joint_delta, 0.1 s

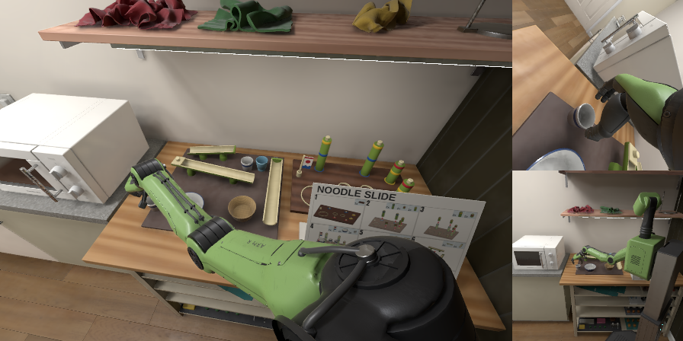R joints 46 -9 52 -57 -40, 730 -68 89, 21 -27 -94, 80 61 0, 67, tips 15 8 124, 23 89 125, 6 90 125, -10 40 65. Torso joints 765. Base. Head -40 45. Camera 112 -52 693, 54 -46 -70, -64 -77 0

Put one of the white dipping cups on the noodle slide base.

R499502485515500498t500498500i500498500m500497500r500500501 B500500500
